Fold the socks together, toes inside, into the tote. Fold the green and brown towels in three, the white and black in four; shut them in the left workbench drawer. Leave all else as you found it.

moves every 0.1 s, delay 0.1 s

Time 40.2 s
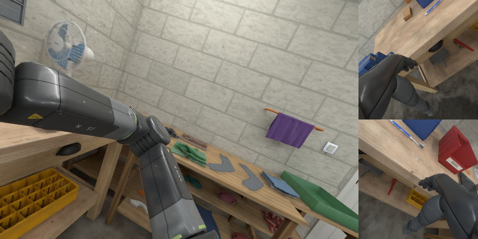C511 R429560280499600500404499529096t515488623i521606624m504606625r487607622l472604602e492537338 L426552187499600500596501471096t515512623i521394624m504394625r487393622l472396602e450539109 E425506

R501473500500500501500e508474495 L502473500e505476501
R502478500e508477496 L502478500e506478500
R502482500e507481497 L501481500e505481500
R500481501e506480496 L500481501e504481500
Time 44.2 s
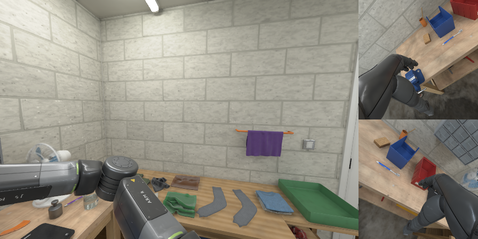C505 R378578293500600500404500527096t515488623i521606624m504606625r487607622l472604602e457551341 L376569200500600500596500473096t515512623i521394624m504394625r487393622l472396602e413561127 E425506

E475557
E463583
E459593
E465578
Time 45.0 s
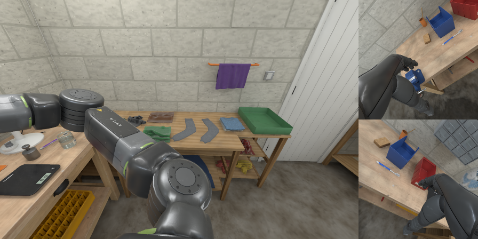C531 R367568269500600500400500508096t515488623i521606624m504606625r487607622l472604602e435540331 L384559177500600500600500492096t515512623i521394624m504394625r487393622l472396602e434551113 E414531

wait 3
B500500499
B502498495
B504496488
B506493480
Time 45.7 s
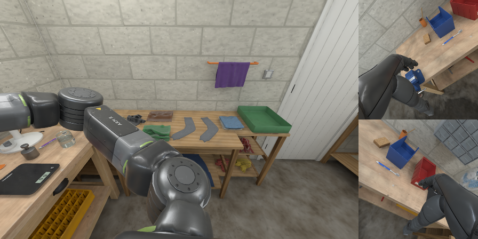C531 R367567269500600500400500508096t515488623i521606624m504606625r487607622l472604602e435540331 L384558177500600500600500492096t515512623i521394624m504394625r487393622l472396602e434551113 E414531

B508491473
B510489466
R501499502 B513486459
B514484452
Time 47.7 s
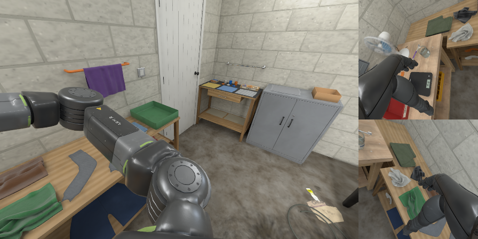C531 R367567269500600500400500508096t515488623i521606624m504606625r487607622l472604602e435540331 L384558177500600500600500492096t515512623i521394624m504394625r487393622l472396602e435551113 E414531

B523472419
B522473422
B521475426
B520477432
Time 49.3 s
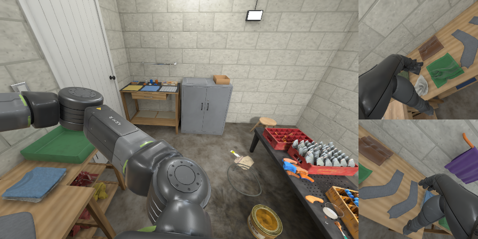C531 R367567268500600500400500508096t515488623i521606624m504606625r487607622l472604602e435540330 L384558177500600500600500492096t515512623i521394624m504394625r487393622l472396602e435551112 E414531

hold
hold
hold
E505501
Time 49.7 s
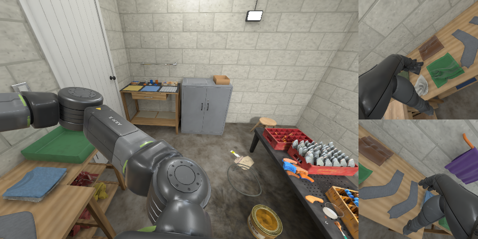C531 R367567269500600500400500508096t515488623i521606624m504606625r487607622l472604602e435540331 L384558177500600500600500492096t515512623i521394624m504394625r487393622l472396602e435551113 E414531

E522504
E550509
E583514
E614519
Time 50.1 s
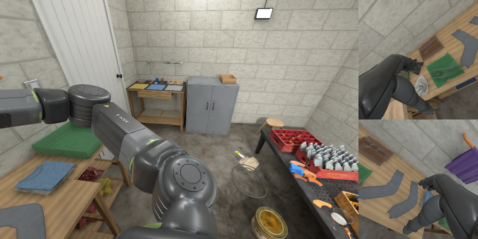C532 R370567278500600500401500515096t515488623i521606624m504606625r487607622l472604602e442540335 L380558185500600500599500485096t515512623i521394624m504394625r487393622l472396602e427551118 E418532

E638523
E656526
E665528
E664527
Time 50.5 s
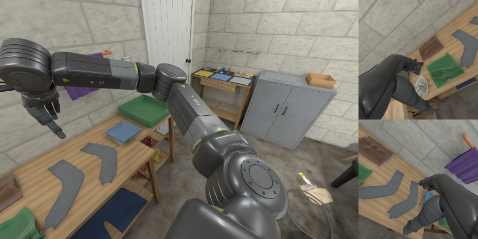C537 R412565336500600500421500562096t515488623i521606624m504606625r487607622l472604602e503538350 L375556250500600500579500438096t515512623i521394624m504394625r487393622l472396602e382549169 E448537

E653526
E634522
E607518
E574512
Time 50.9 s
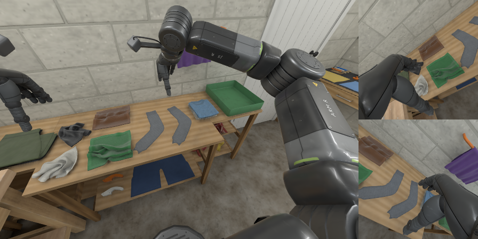C543 R496563368500600500475500597096t515488623i521606624m504606625r487607622l472604602e576535323 L415554322500600500525500403096t515512623i521394624m504394625r487393622l472396602e370546253 E485543

hold
hold
hold
hold
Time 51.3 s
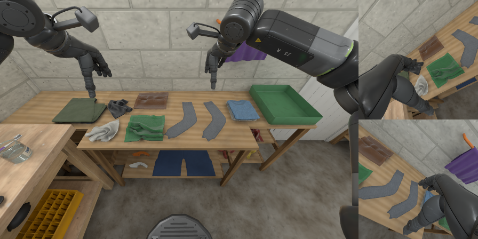C546 R531562365500600500500500600096t515488623i521606624m504606625r487607622l472604602e597535302 L440553341500600500500500400096t515512623i521394624m504394625r487393622l472396602e381545285 E500546

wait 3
R501500499 L501500499
R501504499e500506501 L501504499e502510503
R501511499e500514502 L501511499e504519505
R500519499e500520502 L501518499e504528507
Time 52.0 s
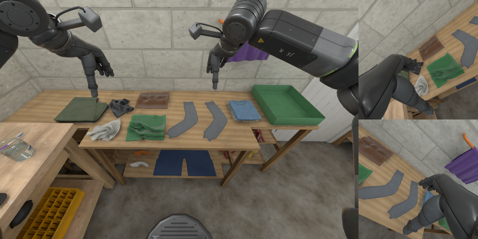C546 R532562365500600501501499600096t515488623i521606624m504606625r487607622l472604602e598535301 L441553342500600500499500400096t515512623i521394624m504394625r487393622l472396602e381546286 E500546

R500524499e500525502 L500524499e503532506
R500527499e501528503 L500528499e503535507
R501526499e501529503 L500527499e503533507
R501526499e501529504 L501526500e503532507
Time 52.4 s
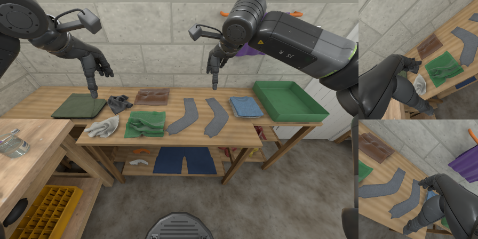C546 R531563364500600500501500600096t515488623i521606624m504606625r487607622l472604602e598536301 L441554340500600500499500400096t515512623i521394624m504394625r487393622l472396602e382550287 E500546

R501525500e501527504 L501524500e502530507
R501524500e501526504 L501523499499500500500e502529507
R501523499499500500500e501526505 L501523499e502528507
R501521499e501525505 L501521499e502527507
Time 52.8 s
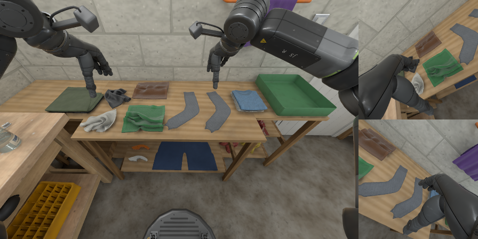C548 R531564361500600500501500600096t515488623i521606624m504606625r487607622l472604602e599536300 L441554338500600499499499400096t515512623i521394624m504394625r487393622l472396602e383552287 E500546

R501520499e501523505 L501520499e501526507
R501522499e502525505 L500522499e501528507
R500523499e502527506 L501523499e501528508
R500522499e501527506 L501522499e502529509
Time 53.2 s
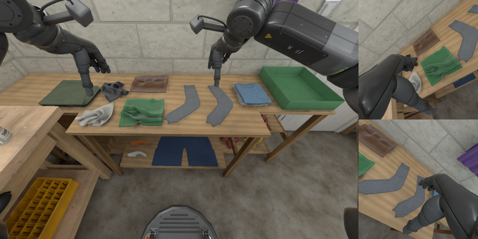C549 R531563358500600499501501600096t515488623i521606624m504606625r487607622l472604602e599537298 L441554335500600499499499400096t515512623i521394624m504394625r487393622l472396602e383553286 E500546

R500521499e502525506 L501521499e502527509
R501520499e502525506 L500520499e501527509
R501520498e502527507 L500520498e500525509
R500516498501500500500e501526508 L500516498e500522509
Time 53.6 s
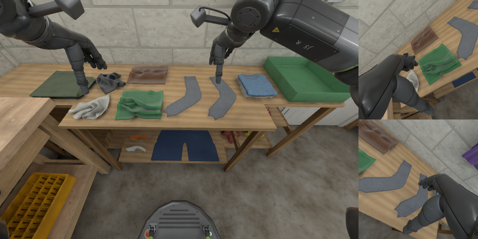C551 R531562353500600500501500600096t515488623i521606624m504606625r487607622l472604602e600536296 L441552330500600499499499400096t515512623i521394624m504394625r487393622l472396602e384553285 E500546

R500511498e501520507 L501511497501500500500e500515507
R500503497e499509504
Re500502501 L501500497
hold
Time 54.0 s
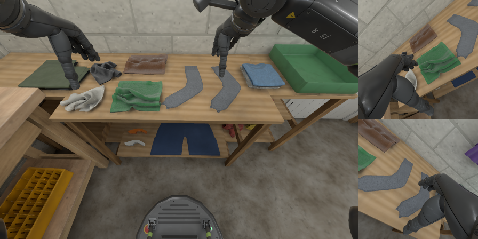C554 R531557348500600500501500600096t515488623i521606624m504606625r487607622l472604602e600534293 L441548324500600500499500400096t515512623i521394624m504394625r487393622l472396602e383550282 E500546

R501501499
hold
L500500500
B502499500
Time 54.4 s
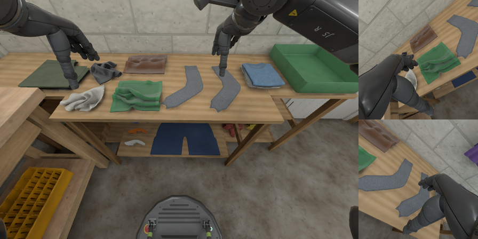C554 R531557348500600500501500600096t515488623i521606624m504606625r487607622l472604602e600534293 L441548325500600500499500400096t515512623i521394624m504394625r487393622l472396602e383550283 E500546

B508495500
B519487500
B531479500
B541472500
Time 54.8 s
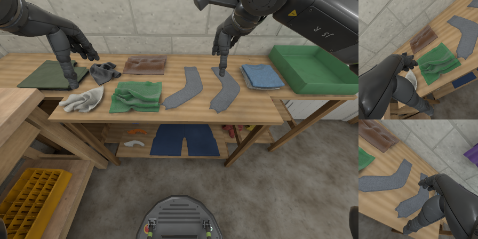C553 R532556348501600501501499600096t515488623i521606624m504606625r487607622l472604602e601534295 L441548325501600500499500400096t515512623i521394624m504394625r487393622l472396602e385550284 E500546

B548468500
B553464500
B555463500
B554463500
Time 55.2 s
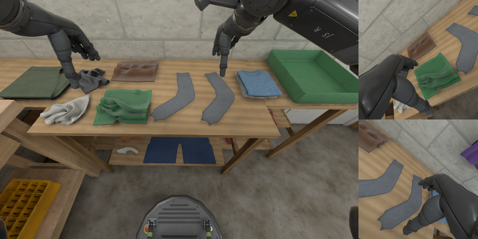C554 R532557348500600500501500600096t515488623i521606624m504606625r487607622l472604602e600534293 L441548325500600500499500400096t515512623i521394624m504394625r487393622l472396602e384550283 E500546

B550466500
B544470500
B537475499
B527482499
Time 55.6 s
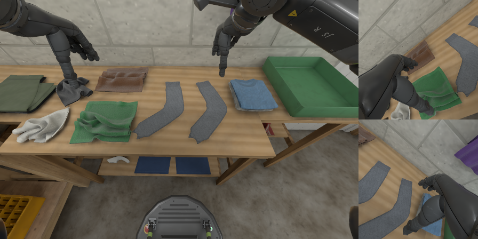C554 R531557348500600500501500600096t515488623i521606624m504606625r487607622l472604602e600534292 L441548324500600499499499400096t515512623i521394624m504394625r487393622l472396602e383550282 E500546

B515490500
hold
hold
hold
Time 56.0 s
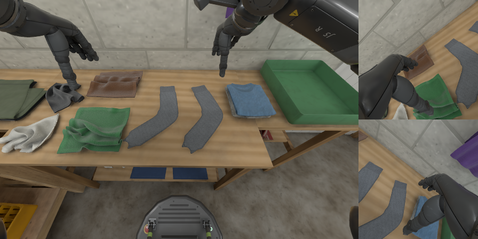C554 R531557347500600500501500600096t515488623i521606624m504606625r487607622l472604602e600534292 L441548323500600499499499400096t515512623i521394624m504394625r487393622l472396602e382550281 E500546

hold
R502502503
hold
hold
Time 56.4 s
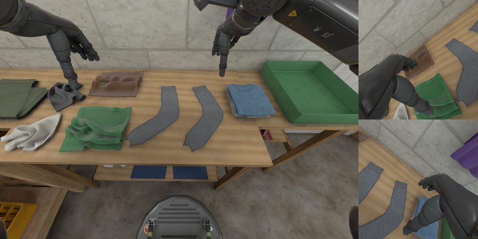C554 R531557348500600500501500600096t515488623i521606624m504606625r487607622l472604602e600534293 L441548325500600500499500400096t515512623i521394624m504394625r487393622l472396602e383550283 E500546

hold
hold
hold
hold
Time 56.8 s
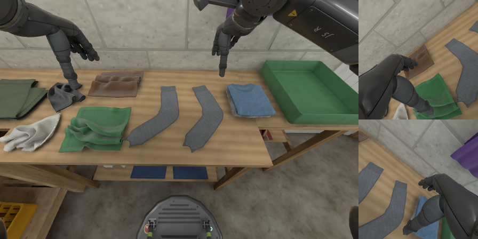C554 R531557348500600500501500600096t515488623i521606624m504606625r487607622l472604602e600534293 L441548324500600500499500400096t515512623i521394624m504394625r487393622l472396602e383550282 E500546

R500499507500499500500t500505501i500495501m500495500r500495500l500497502 L514501497500502500500t500495501i500505501m500505500r500505500l500503502e502493502
R499500514t500510501i500490501m500489500r500489500l500492504 L528503494500504500500t500490501i500510501m500511500r500511500l500508504e505485505
R499502524500497500500t500511501i500488501m500488500r500488500l500491504 L545505491500506500500t500489501i500512501m500512500r500512500l500509504e510478510
R499504529500497500500t500513500i500488500m500488500r500488500l501492504 L554508490500508500500t500487500i500512500m500512500r500512500l501508504e515474513
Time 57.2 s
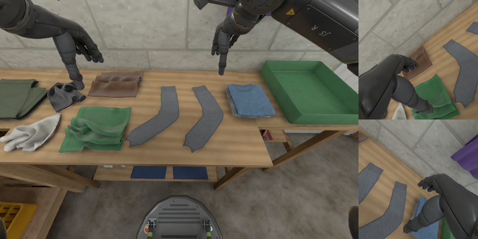C554 R531557350500600500500500600093t515493624i521600625m504601625r488602622l472601604e600534294 L445548324500600500497500400093t515507624i521400625m504399625r488398622l472399604e384548283 E500546

R499505532500496500500t500512500i500489500m500488500r500488500l501494503 L558511490500509500500t500488500i500511500m500512500r500512500l501506503e519470514
R498507531501497500500t500512500i500489500m500488500r500488500l500491503 L557513490500509500500t500488500i500511500m500512500r500512500l500509503e519468512
R498510529501497500500t500514500i500489500m500488500r500488500l500489502 L553516489500508500500t500487500i500512500m500512500r500512500l500509502e524475515
R498511528501497500500t500512500i500489500m500488500r500489500l500488501 L551516490501508499500t500488500i500511500m500511500r500511500l500511501e527488519
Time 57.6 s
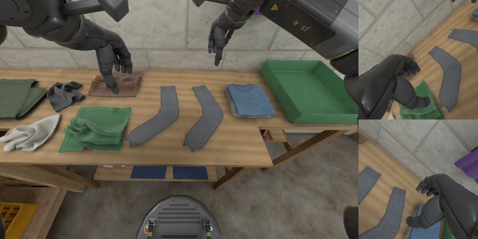C554 R530559362500600499495501600063t515508624i521585626m504586625r488586622l473591609e595536297 L466553320500600499486499401063t515492624i521415626m504414625r488414622l473409609e391536288 E500546

R499514526500496500500t500509500i500496500m500498500r500495500l500495499 L548519490500509499500t500491500i500504500m500502500r500505500e532499522
R499515525501496501500t500498500i500499500m500499500l499503499 L546520492500509499500t500501500i500501500m500501500l499498499
R498517523501496501500t500501500i500498500m500498500r500498500l499504499 L543521492500509500500t500499500i500502500m500503500r500502500l499497499
R498519522501497500500t501512498i500491499m500494499l500497499 L540523492500509500500t501489498i500508499m500505499l500503499
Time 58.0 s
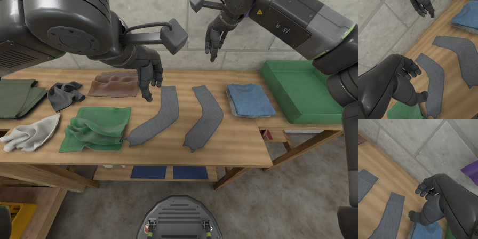C554 R530564373500600500490500600044t515519624i521577626m504578625r488577622l473580610e590539299 L485560317500600499475499403044t515481624i521423626m504421625r488423622l473420610e402533296 E500546

R498519520500497500500t500501500i500498500m500498500l500501499 L536523492500509499500t500499500i500502500m500502500l500499499
R498521518500497500500t500509498i500495499m500497499l500497499 L534525493500509499500t500493499i500504499m500503499l500503499
R498522516500496500500t499495500i500503500m500501500l500497500 L530526494501509500500t499505501i500497501m500500501l500503500
R499523515501496500500t500497500 L528527494501509500500i500498500
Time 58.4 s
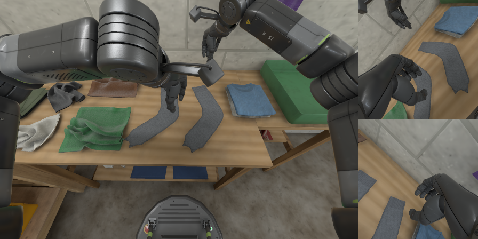C554 R529572381500600499486501599036t515523624i521572625m504574625r488575622l472581609e586543302 L499569314500600499464499407036t515478624i521427625m504425625r488425622l472419609e413538302 E500546

R499524513501496500500l500498500 L524528495500508500500
R499525511501497500500t500497501 L521529495500508499500
R498526509500497500500 L518529496500509499500
R499526507500497500500 L514530496500509499500
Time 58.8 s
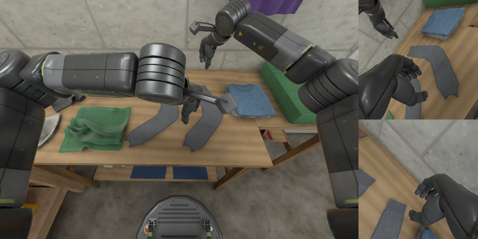C554 R528582387500600500481500598040t515520624i521574625m504575625r488575622l472577609e583547303 L509580312500600500454499411040t515481625i521426625m504426626r488425622l472423609e420544305 E500546

R499527505500496500500 L511530497500509500500
R500527504501496500500 L507531498500508500500
R499528502 L504531498500507500500
R500530500500498500500 L501533499500505500500
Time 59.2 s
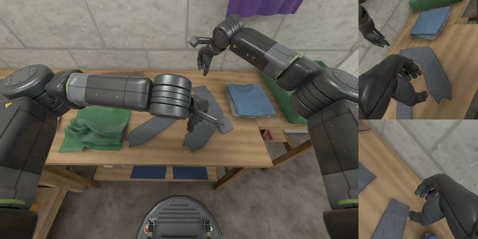C554 R528593390500600500476500597041t515519624i521574625m504575625r488575622l472577609e582553303 L514592311500600500443499418040t515481625i521425625m504426626r488425622l472423609e422552306 E500546

R500535499 L500537499
R500539499 L500540499
R500535499 L500534499
R499525499 L500525499
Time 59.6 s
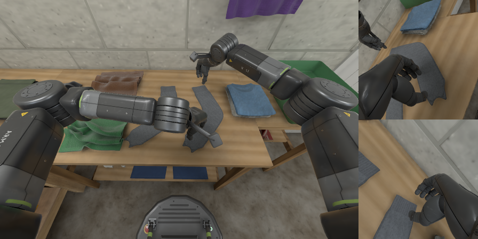C554 R528606390500600500474500597041t515519624i521574625m504575625r488575622l472577609e582559303 L514607311499600499440499420040t515481625i521425625m504426626r488425622l472423609e421561305 E500546

R499512499 L499512499
hold
hold
R500499499 L500499499
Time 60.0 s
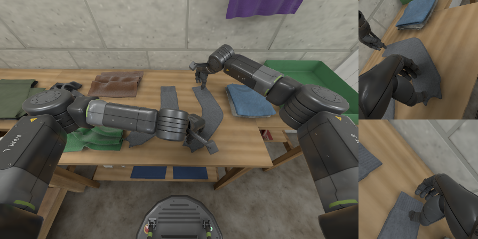C554 R528613390500600500474500597041t515519624i521574625m504575625r488575622l472577609e582562303 L514613311500600499440499420040t515481625i521425625m504426626r488425622l472423609e421566304 E500546

hold
hold
hold
R499497498 L500498499
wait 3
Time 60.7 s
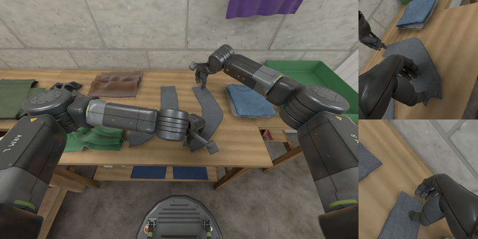C554 R528613390500600500474500597041t515519624i521574625m504575625r488575622l472577609e582562303 L515613311500600499440499420040t515481625i521425625m504426626r488425622l472423609e421566304 E500546

R500500497 L500500499
R500502495 L501502500
R500505493 L503505500501500499500
R500507492 L504506501
R500506493 L503506501
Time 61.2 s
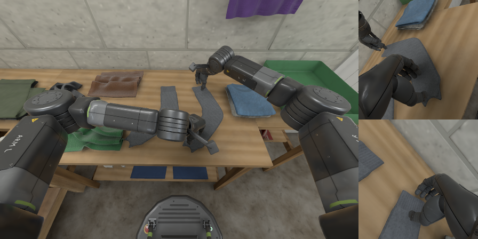C554 R528614389500600500474500597041t515519624i521574625m504575625r488575622l472577609e583563302 L515614312500600500440500420040t515481625i521425625m504426626r488425622l472423609e421567304 E500546

R500503495501500500500 L502504501
R500501497
hold
hold
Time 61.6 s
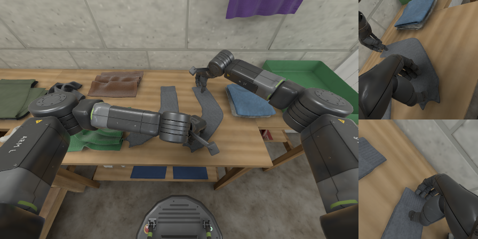C554 R528616387500600501474499597041t515519624i521574625m504575625r488575622l472577609e584564301 L516616312500600500440500420040t515481625i521425625m504426626r488425622l472423609e422568304 E500546

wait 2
R499500499 L499500499
R499501499 L499501499
R499502499 L499502499
R500502499 L500502499
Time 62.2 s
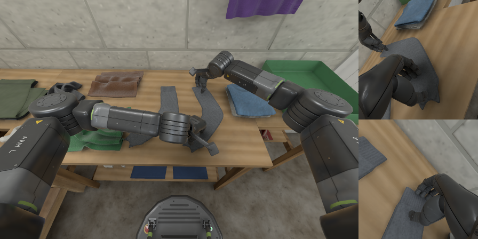C554 R528617387500600500474500597041t515519624i521574625m504575625r488575622l472577609e584564301 L516617312501600500440501420040t515481625i521425625m504426626r488425622l472423609e422568304 E500546

R500502499 L500502500
R500502499 L500502499
R500501499 L499502499
R499502499 L499503499
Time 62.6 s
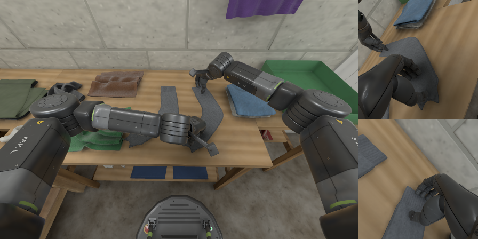C554 R528618387500600500474500597041t515519624i521574625m504575625r488575622l472577609e584565301 L516618312500600500440500420040t515481625i521425625m504426626r488425622l472423609e422569304 E500546

R499502499
R499502499 L500502500
R500502499 L500502499m500500499
Rm500500501 L500502499
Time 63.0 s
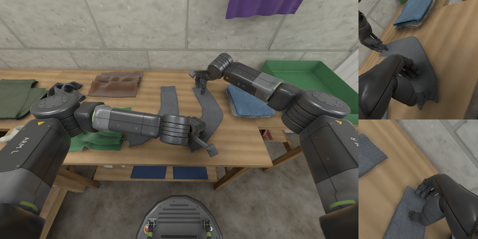C554 R528619387500600501474499597041t515519624i521574625m504575625r488575622l472577609e584565302 L516619312501600501440501420040t515481625i521426625m504426625r488425622l472423609e422570304 E500546

L499502499
Rm500499501
Ri500500501 Lt501500500
Rt500501500 Lm500500501
hold
R500503498t500506500i500495500m500494500r500495500l500495500 Lt500495500i500504500m500504500r500505500l500505500
R500502497i500493500 L500502500m500505500
Rm500494500r500495500l500495500 Li500504500r500505500
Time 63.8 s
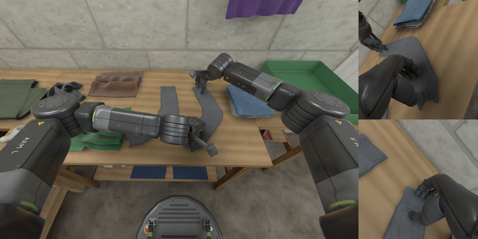C554 R528619387500600501474499597039t515520624i521573626m504573626r488574622l472576609e584565302 L516619313501600500440501420039t515480624i521426625m504426625r488426622l472424609e422570304 E500546

R500503497t500505500i500493500m500494500r500495500l500495500 L501502501t500495500i500504500m500505500r500505500l500505500
R501503497t500505500i500493500m500494500r500495500l500495500 Lt501495500i500504500m500505500r500505500l500505500
R501502496t500505500i500493500m500494500r500495500l500495500 L501501501t501495500i500504500m500505500r500505500l500505500
Rt501506500i500493500m500494500r500495500l500495500 Lt501495500i500504500m500505500r500505500l500505500
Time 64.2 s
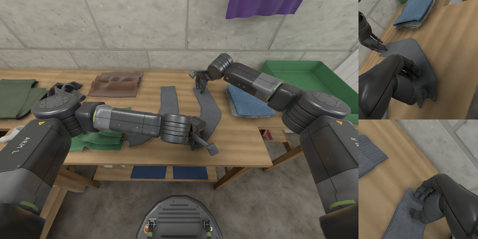C554 R528619387500600501474499597025t514525625i521565626m504565626r488567622l472569609e585566302 L517619313501600500440501420029t514476625i521431625m504432625r488433622l472431609e422570304 E500546

R501503497t500506500i500492500m500494500r500495500l500495500 Lt500495500i500504500m500505500r500505500l500505500
R501503497t500506500i500492500m500494500r500495500l500495500 L500502500t500495500i500504500m500505500r500505500l500506500
R501502496t500506499i500492499m500494499r500495500l500495500 L501502500t500495500i500505500m500505500r500505500l500506500
Rt500506499i500491498m500494499r500495500l500495500 L501501501t500494500i500505500m500505500r500505500l500506500
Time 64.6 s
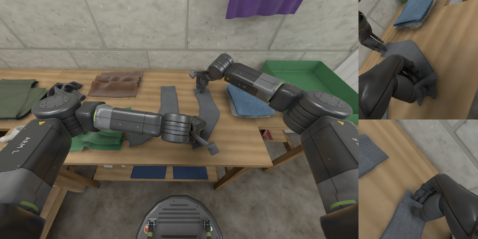C554 R528619386500600501474499597012t515531625i521557627m504558626r488561622l472563609e585565301 L517619314501600500440501420019t515471625i521435625m504438625r488439622l472437609e423570304 E500546

R501503497t500506500i500492498m500495500r500494500l501495500 Lt501494500i500505500m500505500r500505500l500506500
R501502497t500505500m500495500r500494500l501495500 L500502500t501494500i500505500m500505500r500505500l501506500
Rt500506500m500495500r500494500l500495500 L500502500t500494500i500505500m500505500r500505500l501506500
R501503497t500503499i500498499m500497499r500494500l500495500 L501502500t500494500i500505500m500505500r500505500l501506500
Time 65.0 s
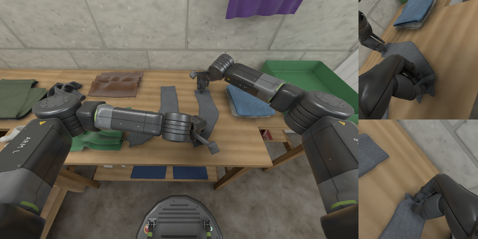C554 R529619385500600501474499597002t515534625i521550626m504552626r488554622l473557609e586565301 L517619314501600500440501420008t515465625i521441626m504443625r488445622l472445609e423570304 E500546

R501503496t501519494i499490496m500496498r500494500l500493500 L501502500t500493500i500506500m500505500r500506500
Rt503533485i498482492m501492495 L501502500t501492500i500506500m500505500r500505500
R501502496t505543477i497477488m501489494 L500502500i500507499m500506499
Rm501489494 L500502500t501496498i500508498m500506499l500501500
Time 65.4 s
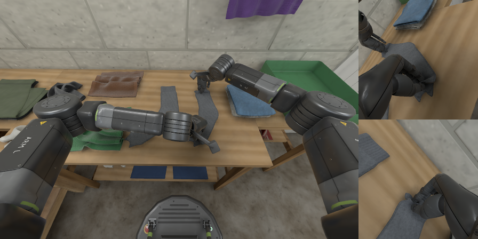C554 R529619385500600501474499597000t515535625i521549625m504550625r487547622l472550609e587566301 L518619315501600501440501420000t514462626i521446626m504448626r487451622l473450610e423570304 E500546

Lt502478493i499513496m500507497
Ri497475487 Lt504462484i498520492m501511495
R500502499 Lt507450474i497525488m502513493
Lm502514492
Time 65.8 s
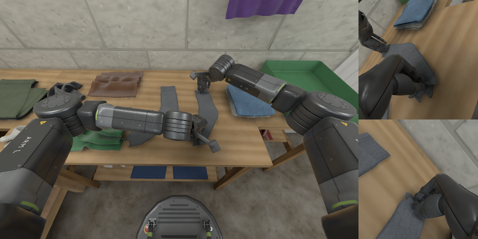C554 R529619384500600501474499597000t515537625i521551626m503547624r488547622l472548609e587566301 L518619315501600500440501420000t514461626i521448626m503450626r488453622l473451610e423570304 E500546

hold
Lm503512493
hold
hold
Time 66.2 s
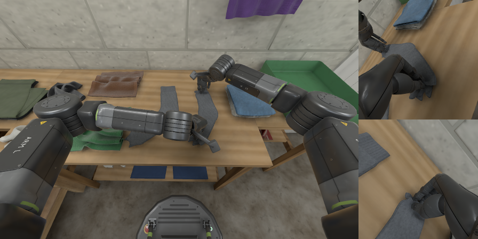C554 R529619384500600501474499597000t516538625i522551626m503546624r488546622l472548609e587566300 L518619315501600501440501420000t515460626i522448626m503451626r488453622l473451610e423570304 E500546

Lt506453474
Lm500513492
hold
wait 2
R500495499 L499495499
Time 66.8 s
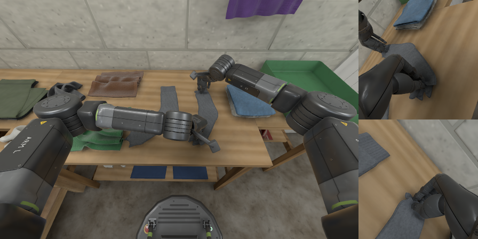C554 R529619384500600501474499597000t516538625i522551626m503546624r488546622l472548609e587566301 L518619315501600501440501420000t515460626i522448626m504451626r488453622l473451610e423570304 E500546

R499488499 L499488499500501500500
R499478499500501500500 L499478499
R498471499 L498471498500501500500
R497468499500501500500 L497470498500501501500
